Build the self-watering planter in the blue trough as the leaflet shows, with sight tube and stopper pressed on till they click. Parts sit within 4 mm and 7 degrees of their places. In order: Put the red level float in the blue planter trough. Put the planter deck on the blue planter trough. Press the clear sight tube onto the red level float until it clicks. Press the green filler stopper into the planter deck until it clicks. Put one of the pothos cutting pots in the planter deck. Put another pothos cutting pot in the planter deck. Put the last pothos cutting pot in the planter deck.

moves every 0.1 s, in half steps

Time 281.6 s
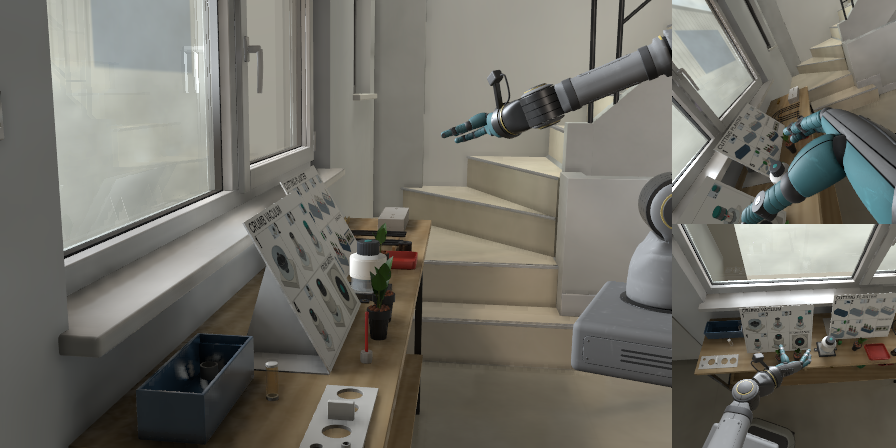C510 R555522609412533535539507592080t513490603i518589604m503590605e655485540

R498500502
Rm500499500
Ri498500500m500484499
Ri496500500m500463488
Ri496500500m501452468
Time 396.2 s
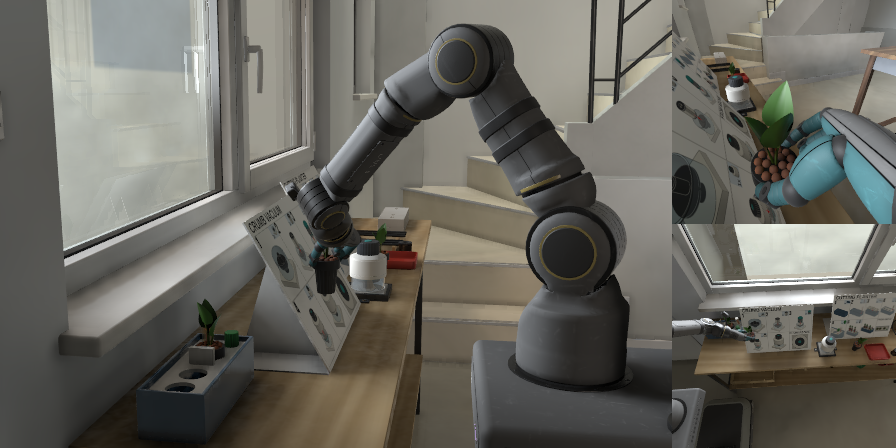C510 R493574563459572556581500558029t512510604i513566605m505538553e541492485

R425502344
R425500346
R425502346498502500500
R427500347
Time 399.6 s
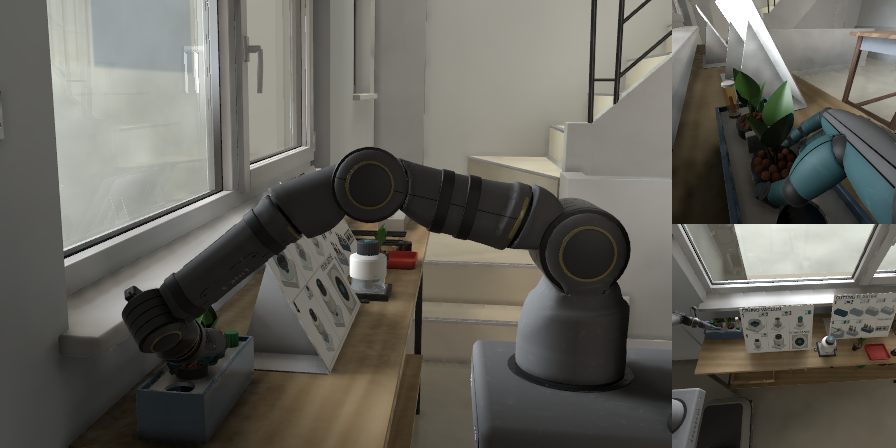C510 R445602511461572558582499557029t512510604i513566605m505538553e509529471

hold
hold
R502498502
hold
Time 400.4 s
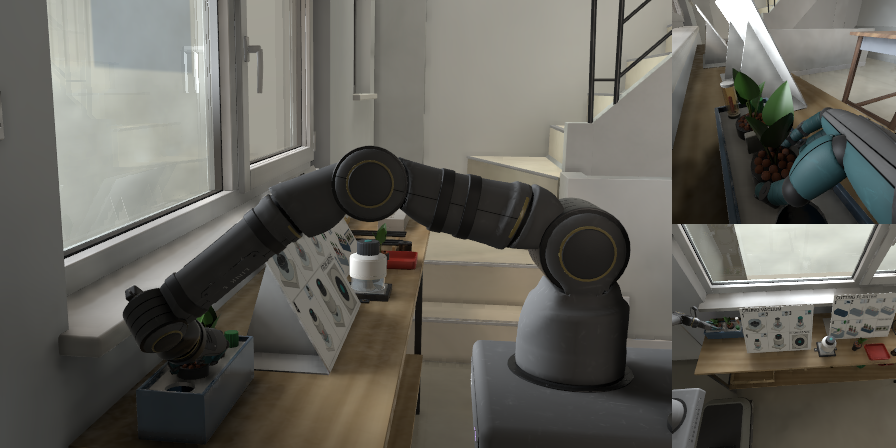C510 R445602511461572558582499557029t513510604i513566605m505538553e509529471

Rt500499500i500501500
Rt500498500i500502500
Rt501498500i500502500
Rt501497500i500503500
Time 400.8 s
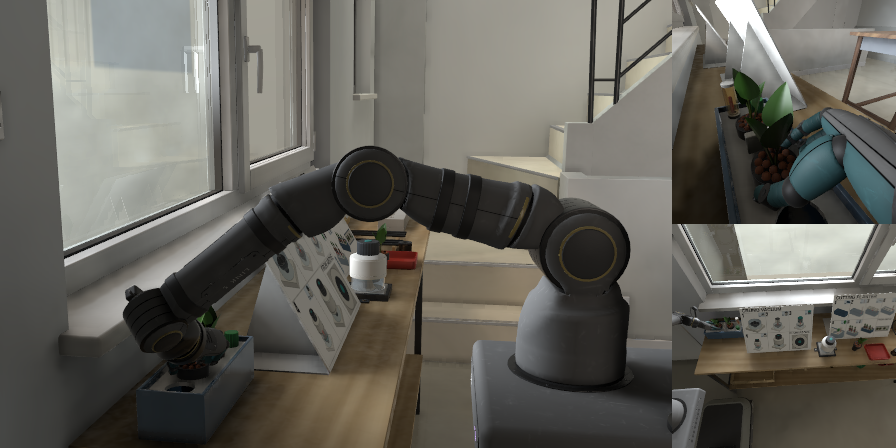C510 R445602511461572558582499557033t513508604i513568605m505538553e509529471

Rt500495500i500506500m500499504
R500500500t500497500m500499506
Rm500499507
Rm500500505
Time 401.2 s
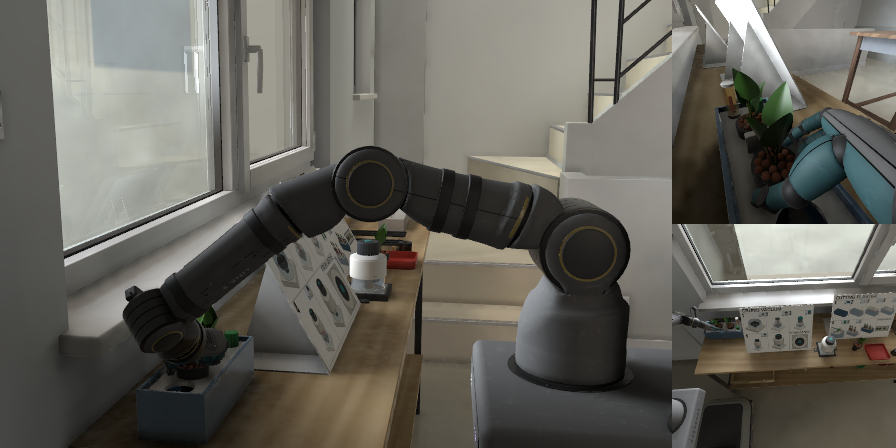C510 R445602511461572558582499557038t513504604i513574605m505536559e509529471

R505484493m500500504
R517456477
R533422460
R547398446500498500500e546398476
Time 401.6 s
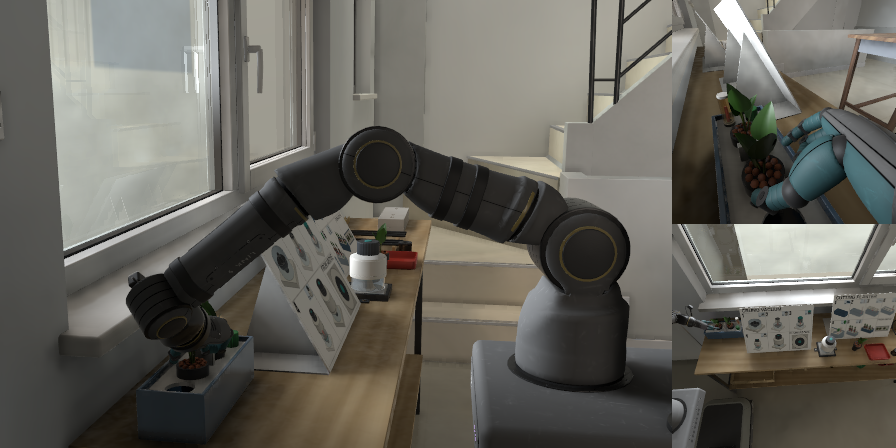C510 R448595507461572558582499557038t513504604i513574605m505536562e511523470

R556382464500492500500
R556376505500488500500
R558390555500482500500
R566422599500480500500
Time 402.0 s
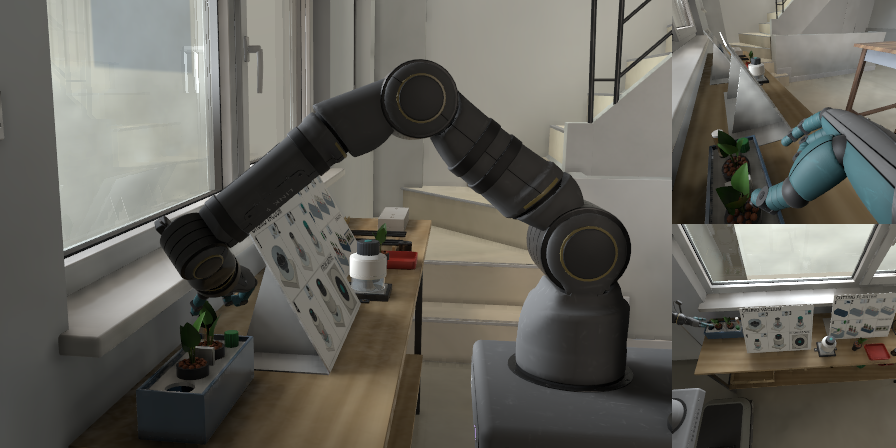C510 R457576508456571554577500563038t513504604i513574605m505536562e522504470

R573458625500478500500
R578482638500478500500
R580494642500480500500
R580498642500480500500
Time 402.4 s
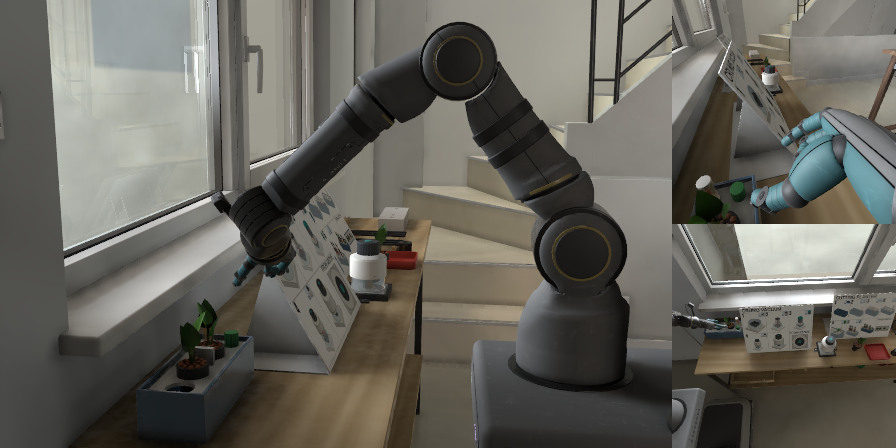C510 R469572530449571549569500572038t513504604i513574605m505536562e535493476

R580500640500480500500
R580500640500478500500
R580500640500478500500
R580500640500478502500
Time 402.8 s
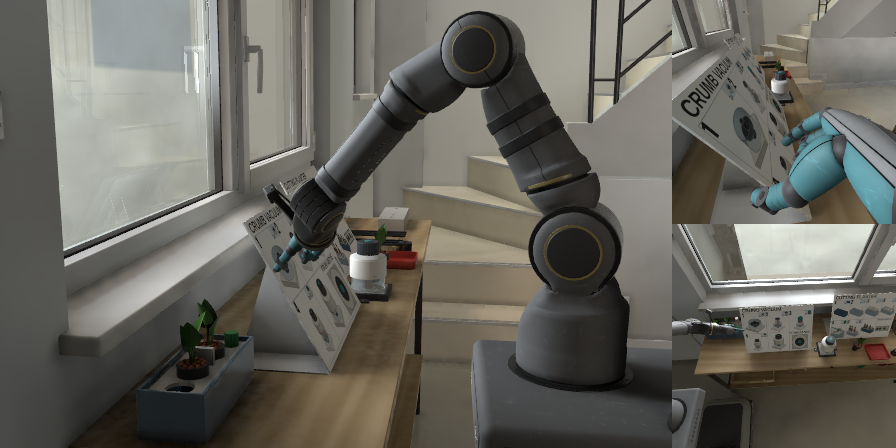C510 R480572550444571543561500579038t513504604i513574605m505536562e543489481

R575500633500480502500
R566500617500482502500
R550500587500486500500
R529500551
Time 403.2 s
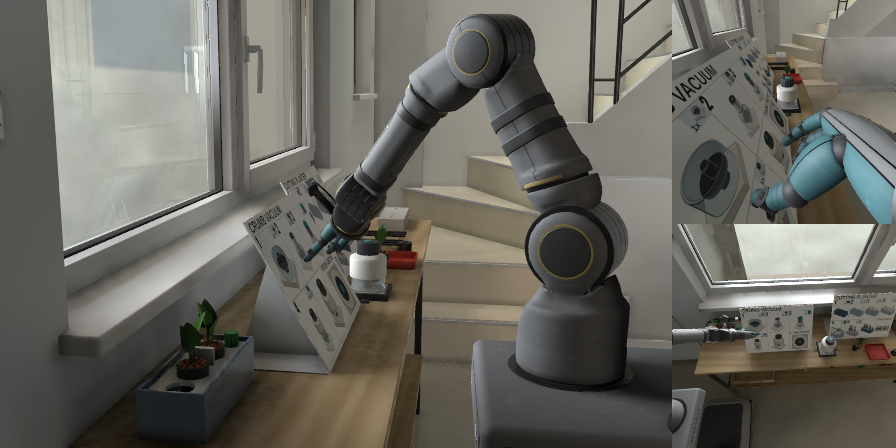C510 R492573571439571536551500586038t513504604i513574605m505536562e547489486

hold
R503498507
hold
hold
hold
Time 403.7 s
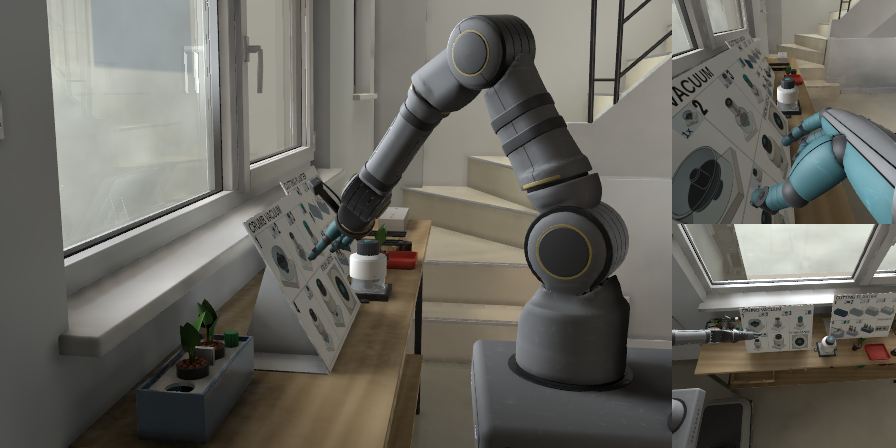C510 R493572572439571536551500586038t513504604i513574605m505536562e547489487

B499496500
B498490500
B497482500
B497475500
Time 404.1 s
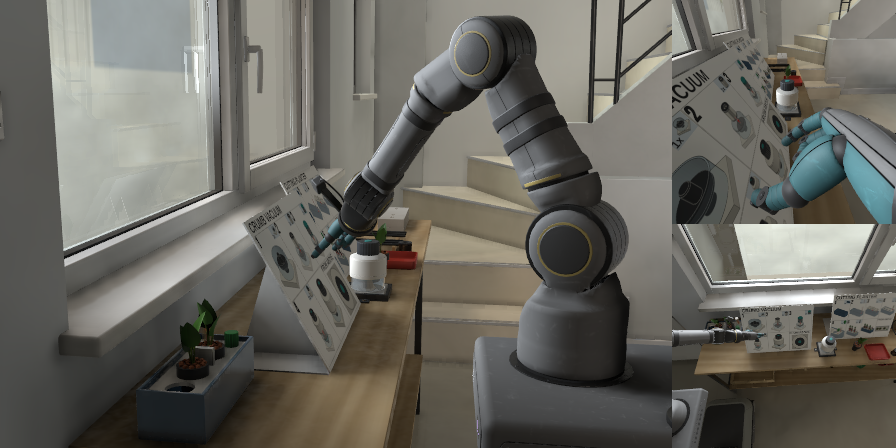C510 R495572577439571536551500586038t513504604i513574605m505536562e548489491

B496468500
B494461500
B493455500
B492449500
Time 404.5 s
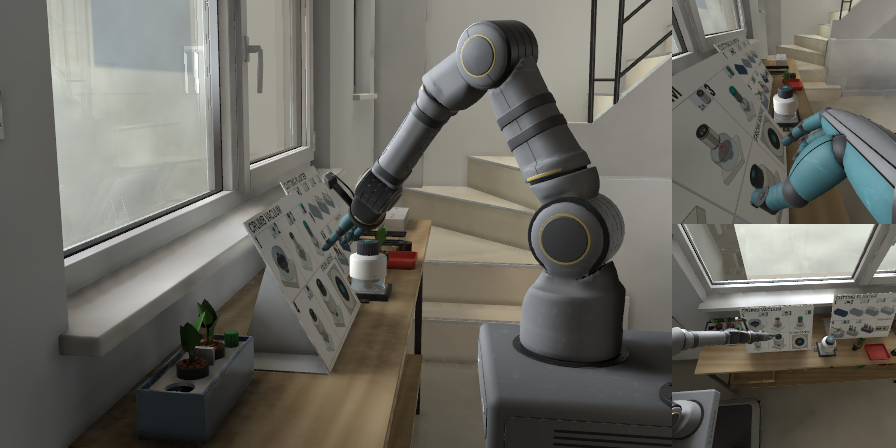C510 R499572591439571536551500586038t513504604i513574605m505536562e553489506

B491444500
B491439500
B490435500
B490431500
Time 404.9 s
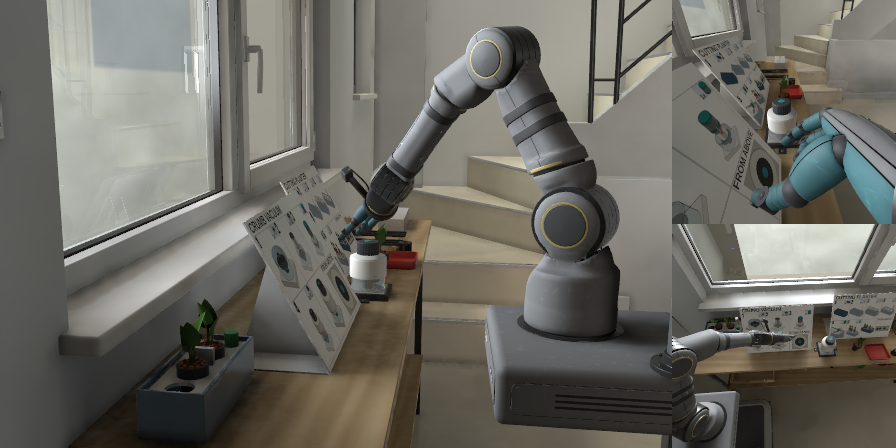C510 R507572618439571536551500586038t513504604i513574605m505536562e560489530

B489429500
B489427500
B488426500
B488425500
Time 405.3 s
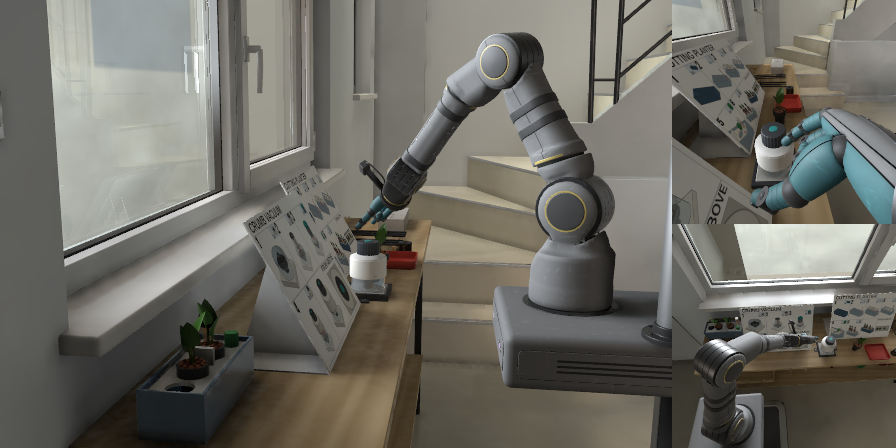C510 R515572644439571536551500586038t513504604i513574605m505536562e569489559

B489426500
B489427500
B489429500
B489431500
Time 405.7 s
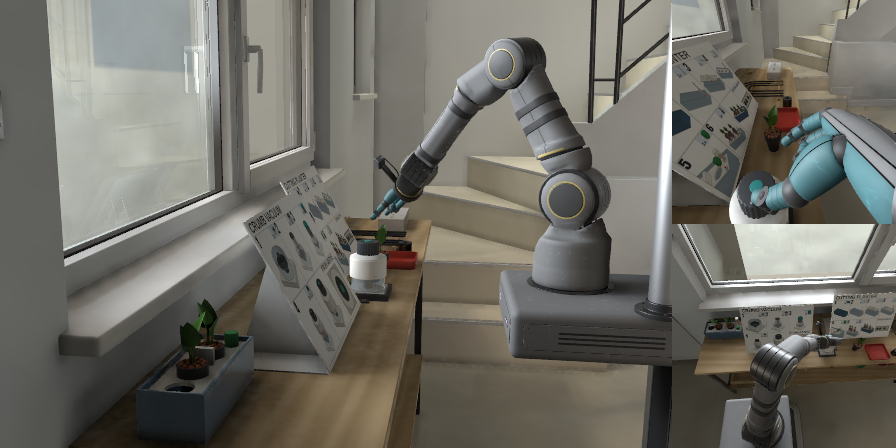C510 R524573674439571536551500586038t513504604i513574605m505536562e579489589

B490435500
B491439500
B492444500
B492449500
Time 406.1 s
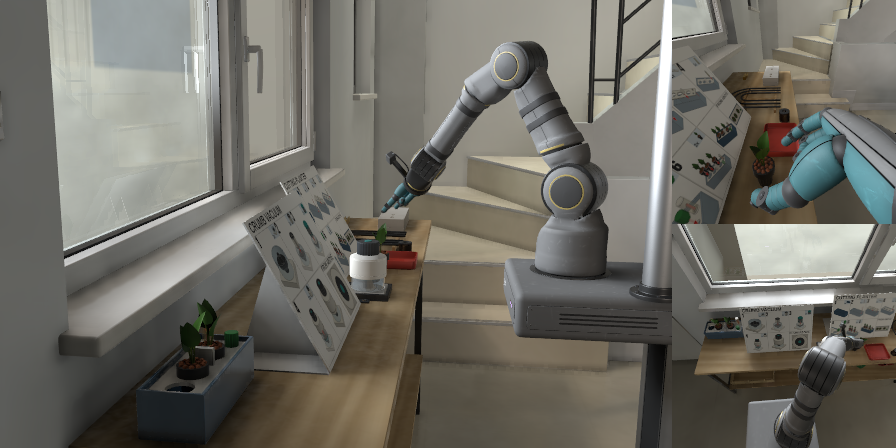C510 R533573702439571536551500586038t513504604i513574605m505536562e586489614

B493454500
B494461499
B495468499
B496475500
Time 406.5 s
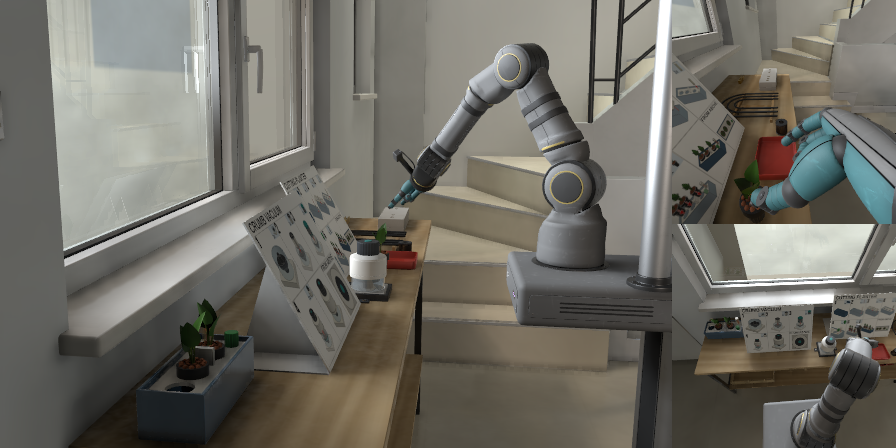C510 R538573717439571536551500586038t513504604i513574605m505536562e592489630

B497482500
B498490500
hold
hold
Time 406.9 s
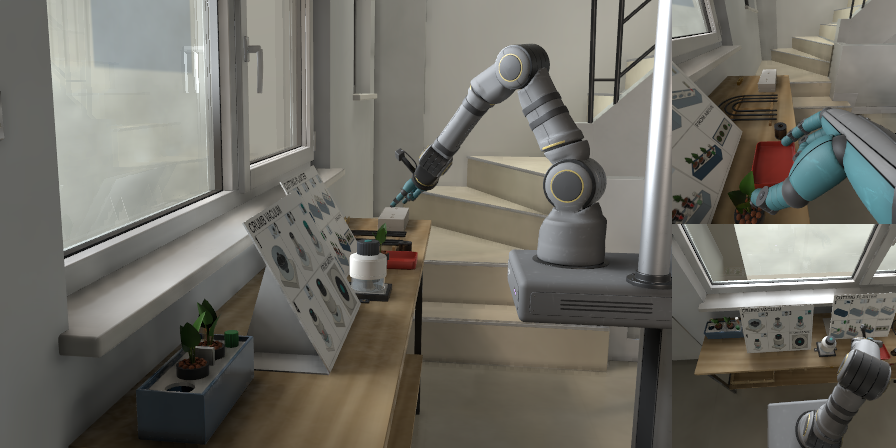C510 R539573720439571536551500586038t513504604i513574605m505536562e593489635

hold
hold
R498530500t500498500i500502500
R498564500t500495500i500505500
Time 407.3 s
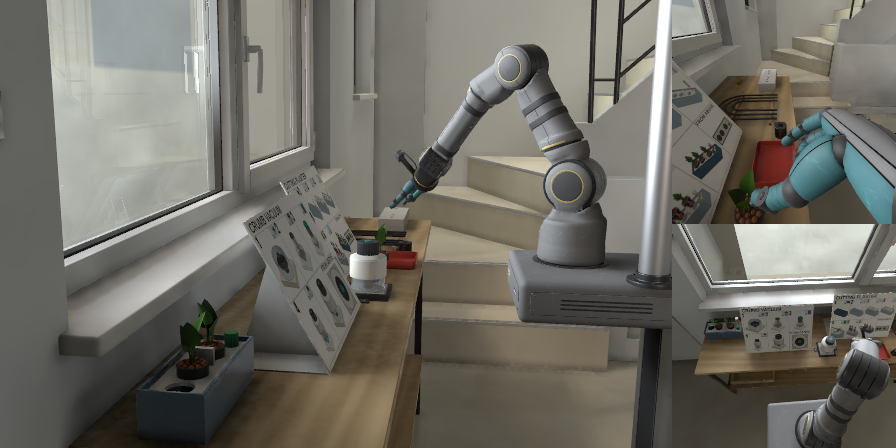C510 R539575720439571536551500586039t513504604i513575605m505536562e593489635

R496602497i500505500
R496620497
R497616495
R498600498
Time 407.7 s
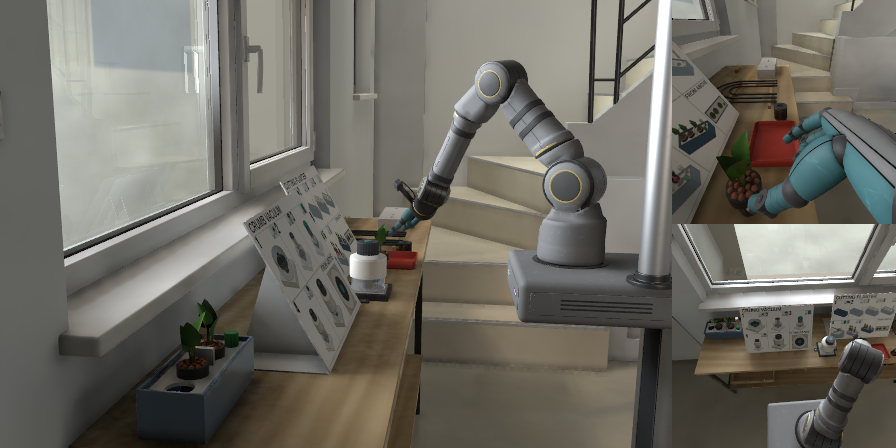C510 R538593720439571536551500586046t513499604i513579605m505536562e584497642

R498566498
hold
hold
hold
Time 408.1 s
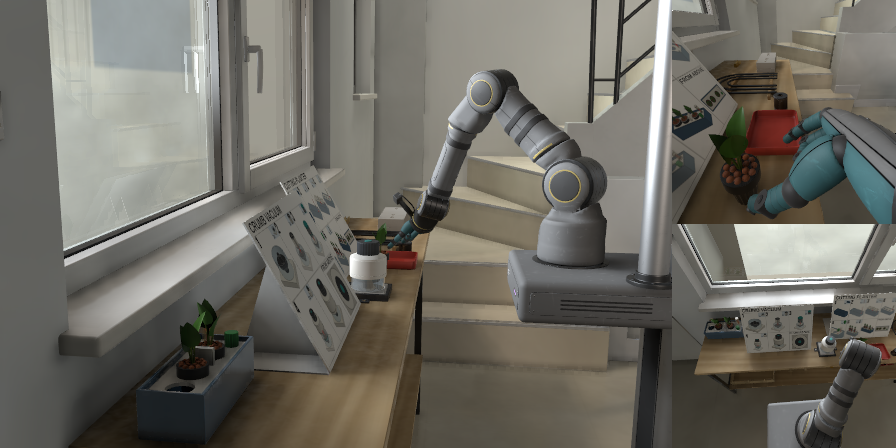C510 R538599719439571536551500586046t513499604i513579605m505536562e581502646

hold
R482514511
R463530521
R451540529
R451540529
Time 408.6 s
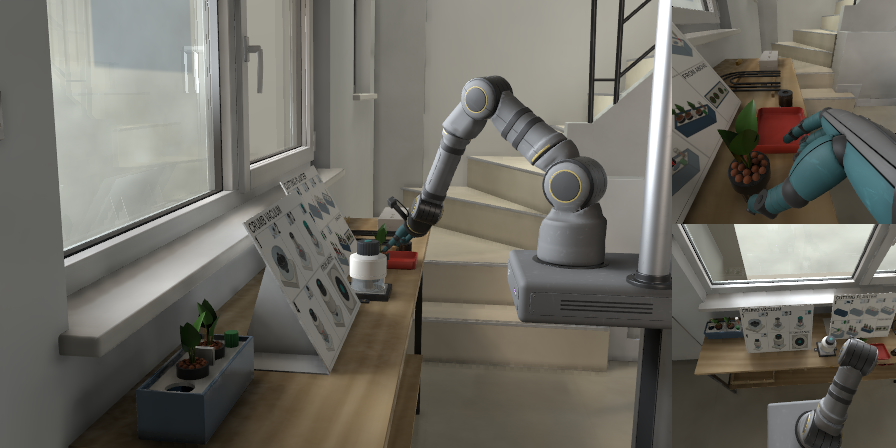C510 R534603722439571536551500586046t513499604i513579605m505536562e578506648

R458532524
R468526518
R479516512
hold
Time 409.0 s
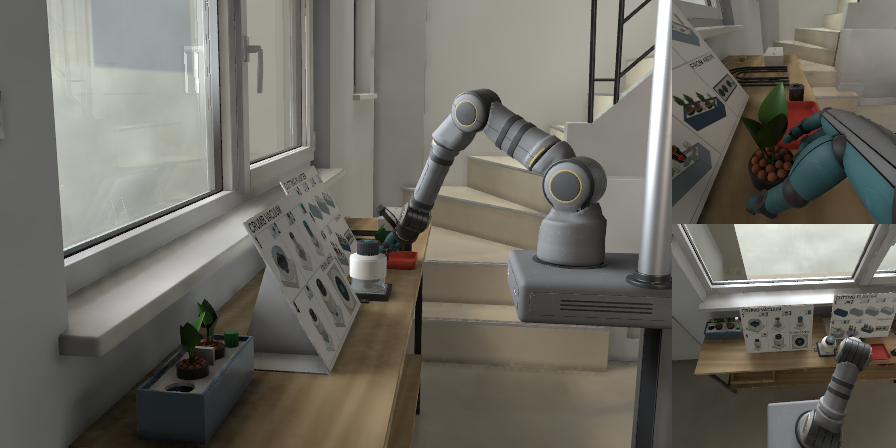C510 R528608725439571536551500586046t513499604i513579605m505536562e574513650

hold
R500500500
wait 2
Rt500506500i500496500
hold
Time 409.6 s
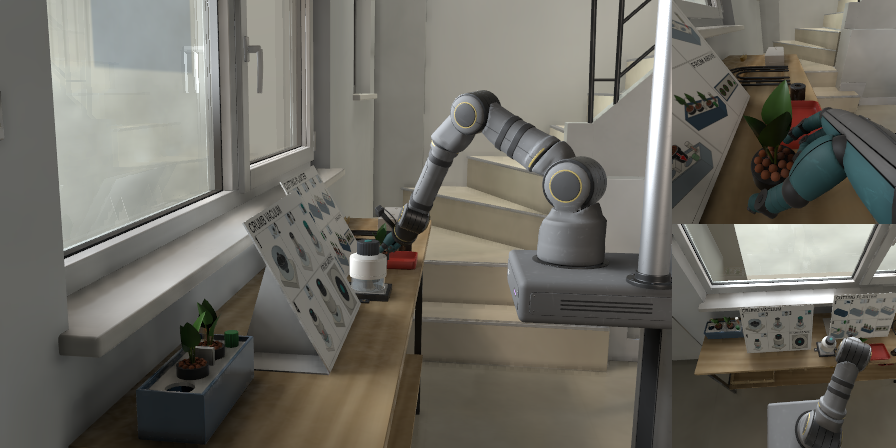C510 R528608726439571536551500586043t513501604i513577605m505536562e573513650

Ri500496500
Rt500505500i500496500
Rt500504500i500496500
Rt500504500i500496500
Rt500504500i500496500
